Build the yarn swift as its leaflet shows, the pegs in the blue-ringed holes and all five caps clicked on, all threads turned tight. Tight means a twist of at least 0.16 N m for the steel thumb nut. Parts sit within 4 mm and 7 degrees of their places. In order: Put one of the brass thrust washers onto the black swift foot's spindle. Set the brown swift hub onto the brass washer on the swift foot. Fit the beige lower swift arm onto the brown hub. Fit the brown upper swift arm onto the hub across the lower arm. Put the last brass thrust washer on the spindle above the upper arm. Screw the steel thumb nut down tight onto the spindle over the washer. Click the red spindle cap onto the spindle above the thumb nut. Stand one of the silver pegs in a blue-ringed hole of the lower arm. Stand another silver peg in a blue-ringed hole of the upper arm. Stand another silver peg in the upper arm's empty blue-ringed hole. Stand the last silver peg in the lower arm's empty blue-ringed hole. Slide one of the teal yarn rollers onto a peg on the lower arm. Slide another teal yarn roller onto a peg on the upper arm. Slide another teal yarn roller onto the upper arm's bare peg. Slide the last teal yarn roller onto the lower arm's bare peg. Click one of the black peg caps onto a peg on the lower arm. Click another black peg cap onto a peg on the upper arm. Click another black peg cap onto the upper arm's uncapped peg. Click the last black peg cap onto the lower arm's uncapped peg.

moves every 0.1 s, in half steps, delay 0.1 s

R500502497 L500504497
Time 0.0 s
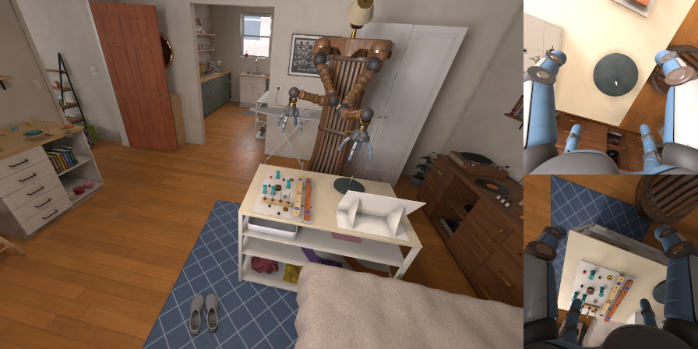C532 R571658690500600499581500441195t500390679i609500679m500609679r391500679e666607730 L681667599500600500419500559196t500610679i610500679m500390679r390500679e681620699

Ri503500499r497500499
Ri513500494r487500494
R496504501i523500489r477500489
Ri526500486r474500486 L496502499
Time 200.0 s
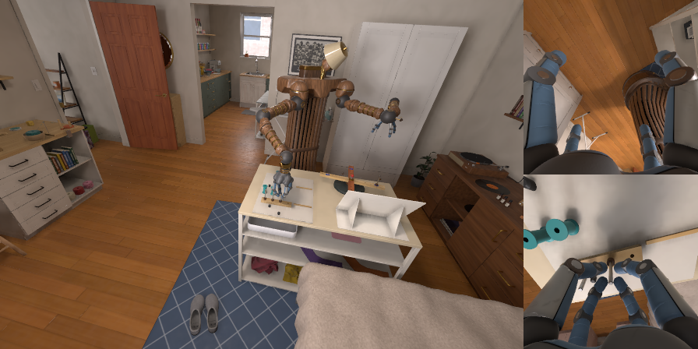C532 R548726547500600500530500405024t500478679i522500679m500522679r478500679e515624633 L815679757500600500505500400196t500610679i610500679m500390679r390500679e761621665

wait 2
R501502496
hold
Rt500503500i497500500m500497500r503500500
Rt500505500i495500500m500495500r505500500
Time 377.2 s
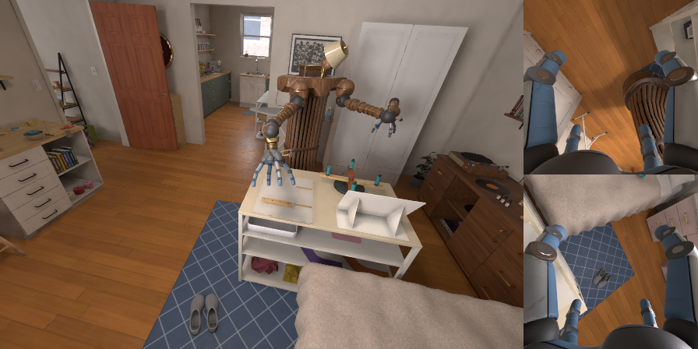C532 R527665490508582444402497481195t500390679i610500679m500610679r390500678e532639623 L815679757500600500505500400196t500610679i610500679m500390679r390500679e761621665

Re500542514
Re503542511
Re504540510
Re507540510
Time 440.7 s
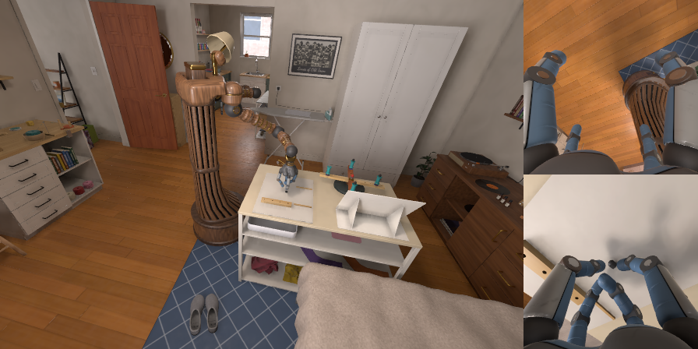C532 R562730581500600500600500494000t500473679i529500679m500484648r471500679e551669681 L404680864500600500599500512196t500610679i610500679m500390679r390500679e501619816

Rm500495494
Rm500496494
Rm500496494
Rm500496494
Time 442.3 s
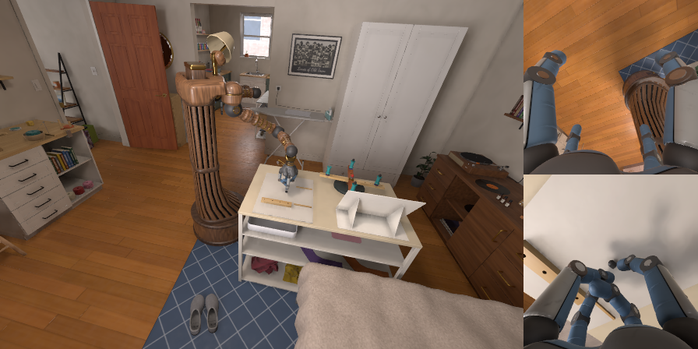C532 R562730581500600500600500494000t500497664i529500679m500475625r471500679e551669681 L404680864500600500599500512196t500610679i610500679m500390679r390500679e501619816

Rt500508495m500498495
Rt500508494m500499495
Rt500508495m500499496
Rt500508494m500499496
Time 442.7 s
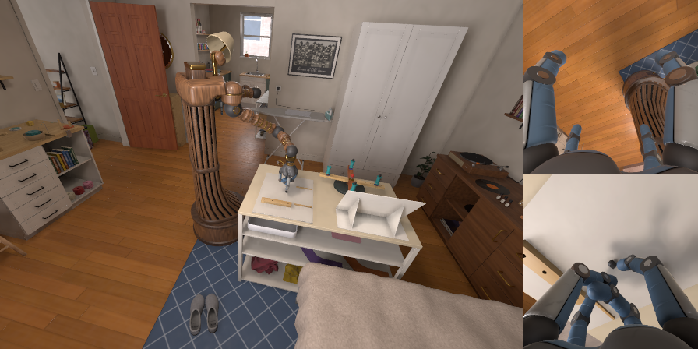C532 R562730581500600500600500494000t500505660i529500679m500474619r471500679e551669681 L404680864500600500599500512196t500610679i610500679m500390679r390500679e501619816

Rt500507494m500500496
Rt500508493
Rt500509488m500500497
Rt500508492
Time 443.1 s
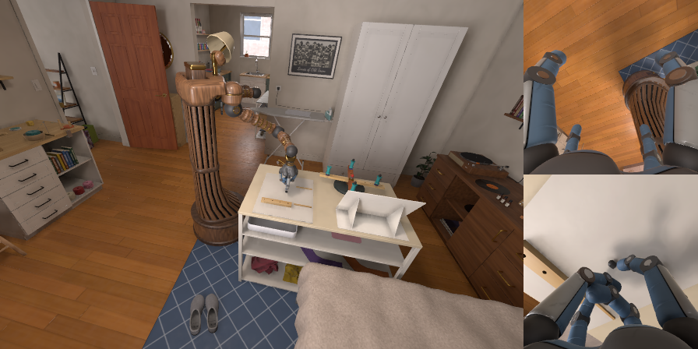C532 R562730581500600500600500494000t500514652i529500679m500475615r471500679e551669681 L404680864500600500599500512196t500610679i610500679m500390679r390500679e501619816

Rt500508492
Rt500508491
R503506497499500499500t500509490
R499510499499498490500t500509490
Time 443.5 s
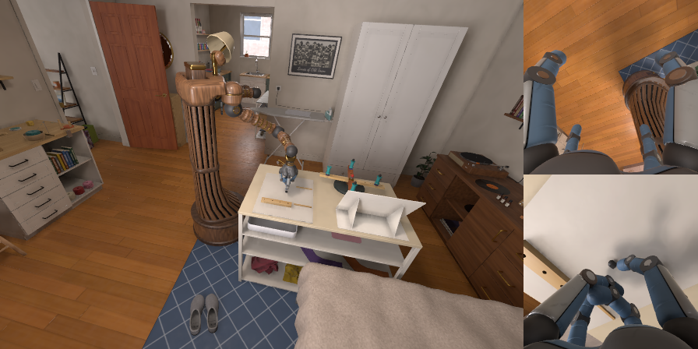C532 R562730581501600500600499494000t500517648i529500679m500476613r471500679e550669681 L404680864500600500599500512196t500610679i610500679m500390679r390500679e501619816

R494514500499498482500t500509490
R494514500499500473500
R497514497499500467500
R497514497497500466500e494494517
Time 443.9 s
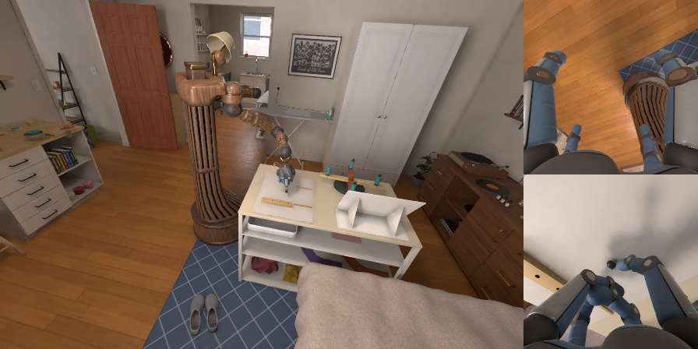C532 R561732581520598499598480495000t500518649i529500679m500476613r471500679e549670683 L404680864500600500599500512196t500610679i610500679m500390679r390500679e501619816

R499514499497500466500e496494513
R500514500500498466500e497498511
R497516500499498467500t500509488e499498504
R497516497497500469500e499500501
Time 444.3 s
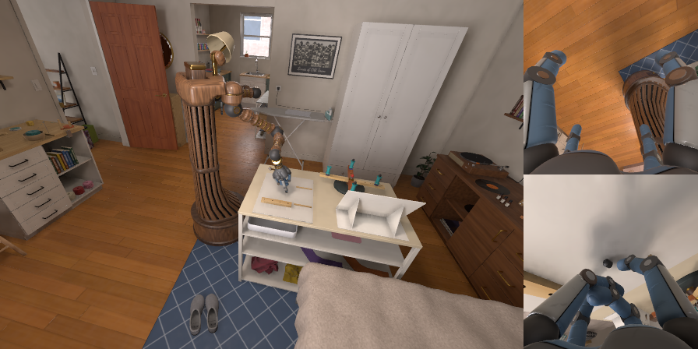C532 R561735581544590498590456497000t500518648i529500679m500476613r470500679e548671683 L404680864500600500599500512196t500610679i610500679m500390679r390500679e501619816

R497514497499500470500
R499512499499500473500m500498500
R499512499499500476500
R501514499500500477500
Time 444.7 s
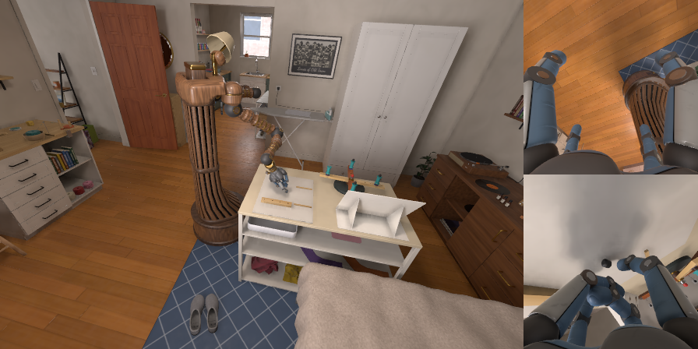C532 R561736581561579497579439497000t500519648i529500679m500477613r470500679e548673681 L404680864500600500599500512196t500610679i610500679m500390679r390500679e501619816

R501514499500498480500
R501514499500498483500m500498500e504500490
R500514500501500487500
R501512499501500493500
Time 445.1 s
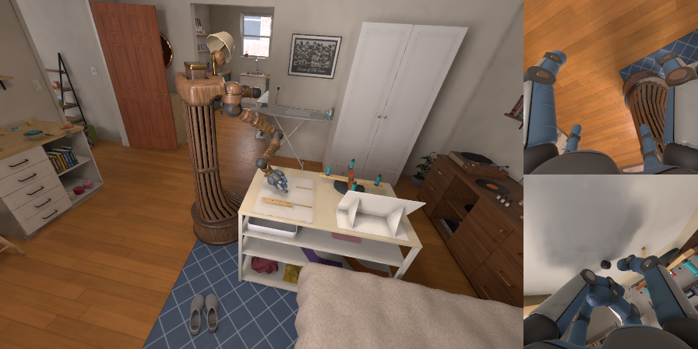C532 R561738581571570497570429498000t500518649i529500679m500476612r470500679e549674677 L404680864500600500599500512196t500610679i610500679m500390679r390500679e501619816

Rt500509487
Rt500509488
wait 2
R503508497
R503512497
